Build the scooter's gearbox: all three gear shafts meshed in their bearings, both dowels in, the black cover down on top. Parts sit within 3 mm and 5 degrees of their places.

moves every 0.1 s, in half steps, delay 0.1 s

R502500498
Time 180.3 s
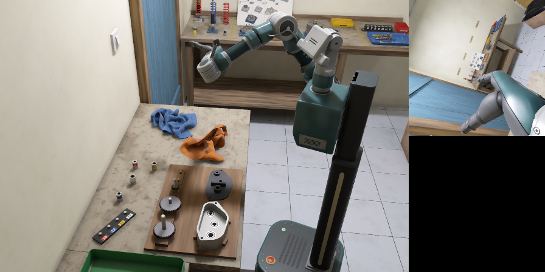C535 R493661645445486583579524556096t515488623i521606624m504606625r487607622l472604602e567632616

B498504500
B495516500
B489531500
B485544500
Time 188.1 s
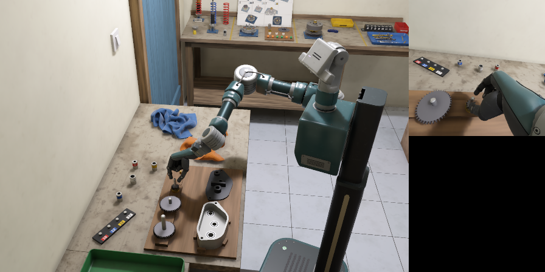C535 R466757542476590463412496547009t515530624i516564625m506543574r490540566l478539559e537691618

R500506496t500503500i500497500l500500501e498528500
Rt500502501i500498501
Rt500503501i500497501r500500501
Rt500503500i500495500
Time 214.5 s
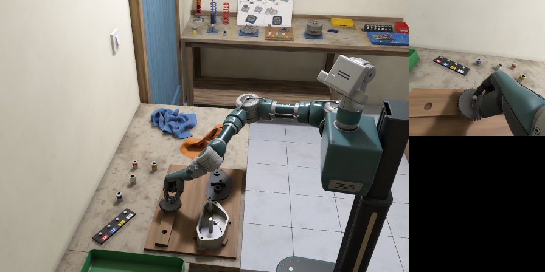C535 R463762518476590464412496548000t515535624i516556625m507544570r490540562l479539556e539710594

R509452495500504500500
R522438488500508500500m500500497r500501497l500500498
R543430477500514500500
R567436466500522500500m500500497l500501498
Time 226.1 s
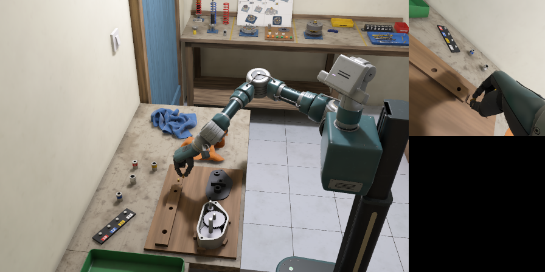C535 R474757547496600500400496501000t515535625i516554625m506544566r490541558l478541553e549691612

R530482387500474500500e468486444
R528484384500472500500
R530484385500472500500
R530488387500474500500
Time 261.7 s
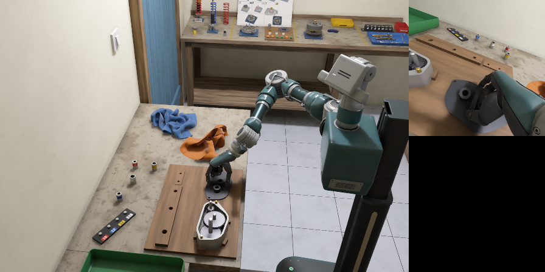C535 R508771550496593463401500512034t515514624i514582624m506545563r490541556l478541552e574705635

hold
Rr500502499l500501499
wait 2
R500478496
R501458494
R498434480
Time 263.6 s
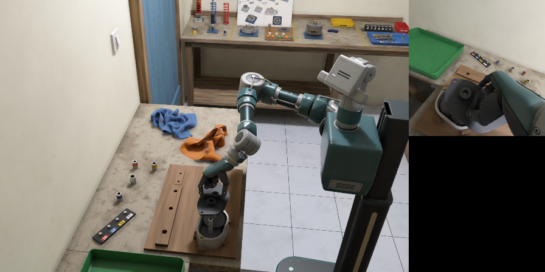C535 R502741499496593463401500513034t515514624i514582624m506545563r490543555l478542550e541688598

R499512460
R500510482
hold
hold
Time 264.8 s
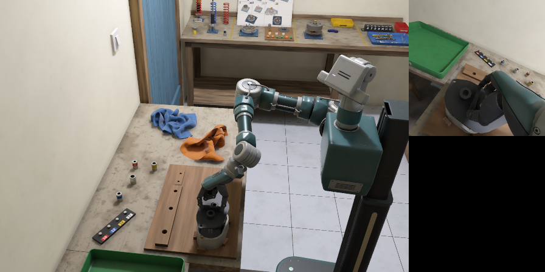C535 R501745491497595469401501513034t515514624i514582624m506545563r490543555l478542550e536688585

R502508500
R502508500
R502508498
R502506498
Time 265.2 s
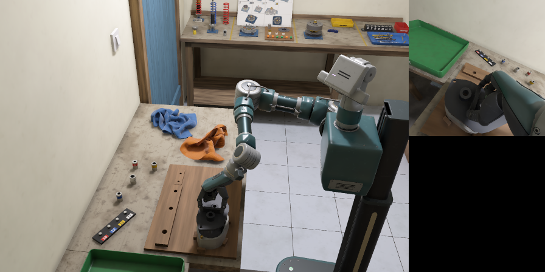C535 R501747491497595469401501513034t515514624i514582624m506545563r490543555l478542550e536690585

R502504498
hold
hold
hold
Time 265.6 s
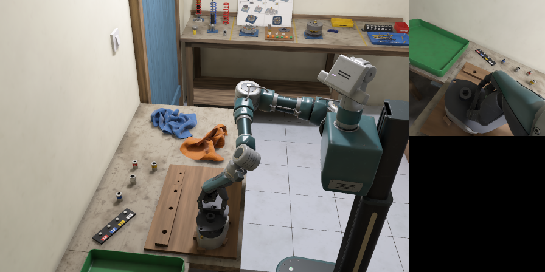C535 R501748491497595469401501513034t515514624i514582624m506545563r490543555l478542550e536690585

R502500500
R500504500500498500500
R500508500
R502510498
R502510498t502544485i508447480
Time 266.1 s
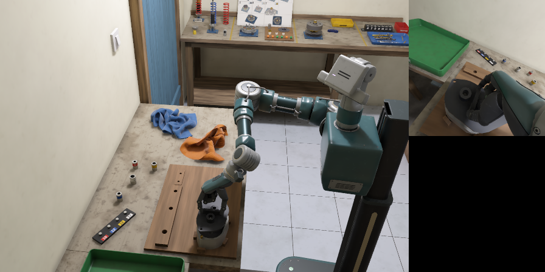C535 R501749492497595469401501512034t514514624i514582624m506545563r490543555l478542550e536691585

R502510498
R502508500
R502510500
R502510500t506544485
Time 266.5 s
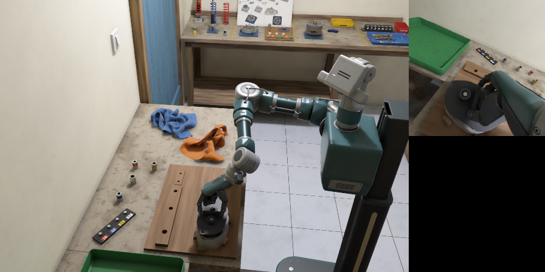C535 R501752491497595469401501512034t512515624i516582625m506545563r490543555l478542550e536692585

R502512500
R502514500
R500514500
R500508498500500500500
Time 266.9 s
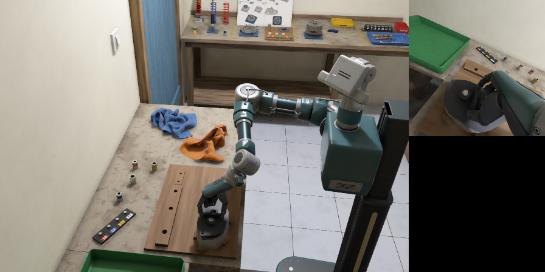C535 R501754492497595469401501513034t514515624i516582625m506545563r490543555l478542550e536694585

R502508498
R502510498
R502510498t506544485
R502512498
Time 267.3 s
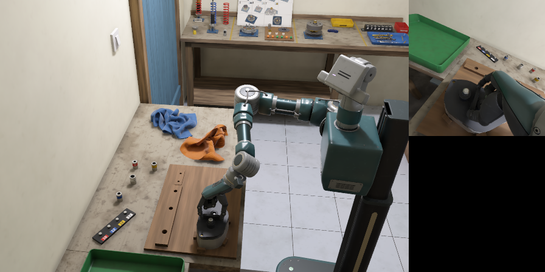C535 R501756492497595469401501513034t514515624i516582625m506545563r490543555l478542550e535695584

R502510498
R502508498
hold
R500498498500500500500
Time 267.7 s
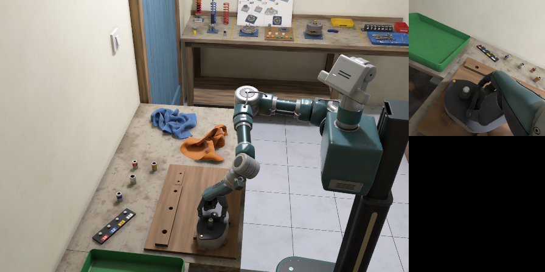C535 R501758492497595469401501513034t516514624i516582625m506545563r490543555l478542550e535696584

hold
hold
hold
hold
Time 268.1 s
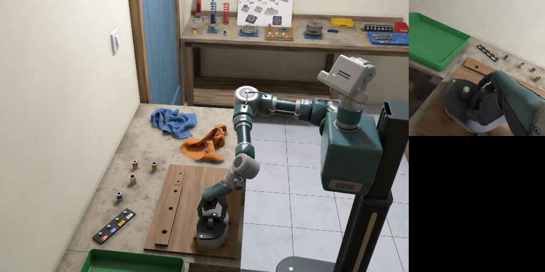C535 R501758492497595469401501513034t515514624i516582625m506545563r490543555l478542550e535696584

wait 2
R500500498504500498500
R500502496506500499500
R500502496
R502502498504498500500
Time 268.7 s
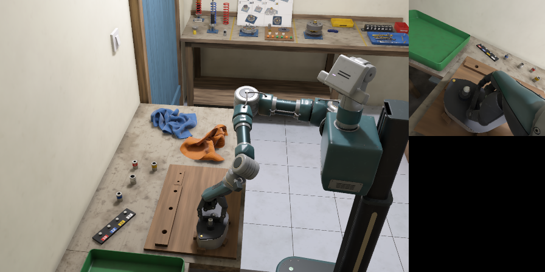C535 R501758492497596471401501513034t515514624i516582625m506545563r490543555l478542550e535696583

hold
hold
R500504498t503535490i504458488
Rt501512499i501485499
R502504498t500499500i500501500
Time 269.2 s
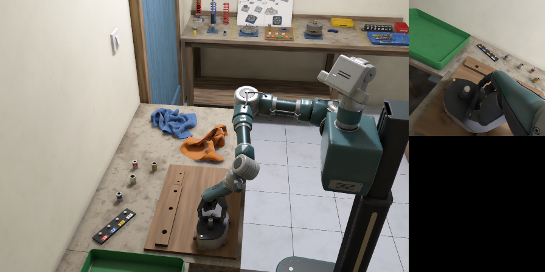C535 R501758492497596472401501513034t516514624i516582625m506545563r490543555l478542550e535695583

Ri501502500
Rt500500499i500503500
Rt500499500i500502500
Rt500495500i500505500m500499502r500499501l500499501
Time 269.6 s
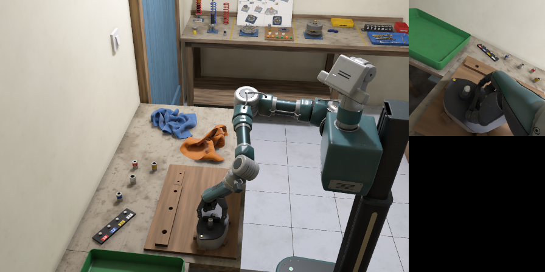C535 R501759492497596472401501513038t516511624i516584625m506545563r490543555l478542550e535696583

Rt500487500i500510501m500499506r500499502l501497503
Rt499488500i499507501m500498507r500498506l500499504
Rm500499507r500499504l500500505
Rt499501500i499498500m500500505r500497504l501499505
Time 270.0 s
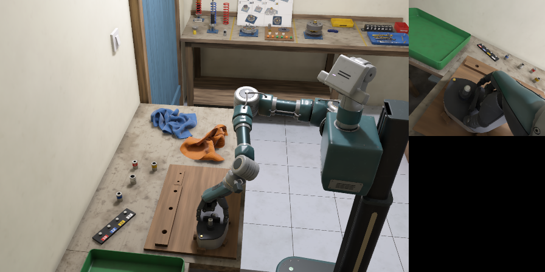C535 R501759492498596472401501513054t515499624i515594626m506543569r490541560l478540554e535696583

Rt500504500i500498500m500501504r500498504
R502502498l501499503
Ri500498500r500501503
Rt501518500i501484500m500500499r500501501l500501500
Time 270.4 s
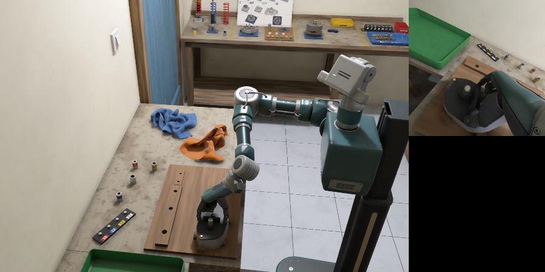C535 R501759492498596472401501512051t515502624i515592626m506544574r490539564l479539559e535696583

Rt502536496i503467497m500500497r500501498l500500498
Rt502539494i503461495r500500497l501500497
R504502498500500500500t500524497i502472498m500500497r500500497l501501497
R504490498t499514499i501481500m500500497r500500497
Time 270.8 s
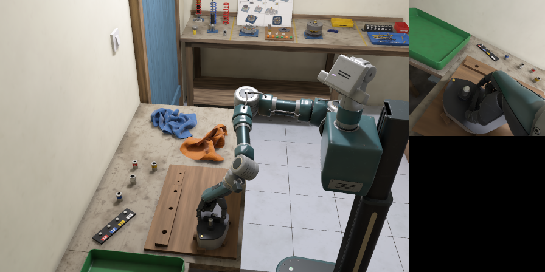C535 R501759492498596472401501513040t517512625i515590626m506544572r490540563l479539557e535696583

R504470498t499506500i500489500m500500497r500500497l500500498
R509440505498498502500t499502500i500492500m500500497r500500497l500500498
R522416519498494502500t500505499i500493499m500500497r500501497l500500498
R534406534496488502500t500496500i500501500m500500497l500501498
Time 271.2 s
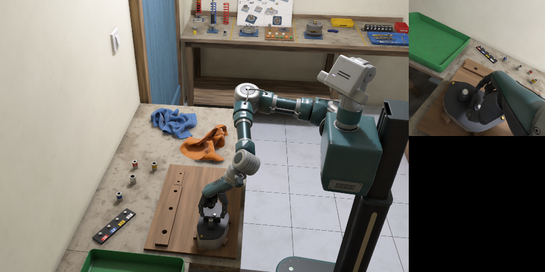C535 R501754492498596472401501512034t516514625i515582626m506544568r490540559l479540554e535693584

R543404543494486501500t499491500i499507500m500500506r500500507l500499505
R545410546494486499500t499488500i499510500m500500506
R533442528498490500500m500500506
Rt500496500m500500503
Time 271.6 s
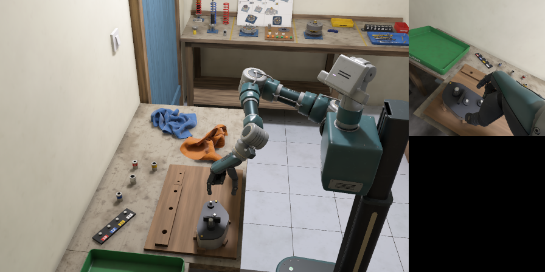C535 R510733501500595468400501503046t515506625i515589626m506544571r490540565l478539558e541683597

R502500496r500500501l500500501
hold
Rm500500501
hold
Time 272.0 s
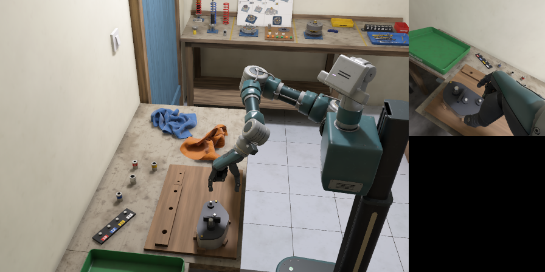C535 R511732501500595468400501502049t515503625i514590626m506544574r490540566l478539559e543681599

hold
hold
hold
hold
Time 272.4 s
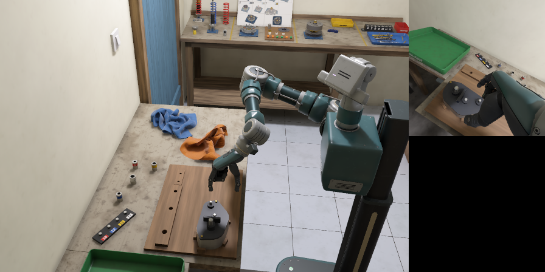C535 R511732501500595468400501502049t515503625i514590626m506543574r490540566l478539559e543681599

hold
hold
hold
hold
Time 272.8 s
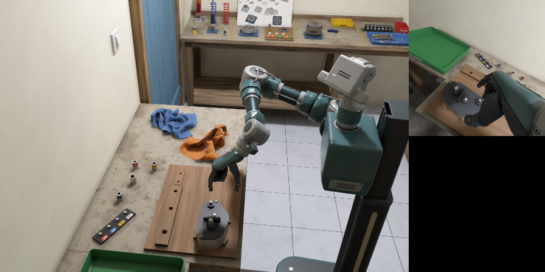C535 R511732501500595468400501502049t515503625i514590626m506543574r490540566l478539559e543681599

done
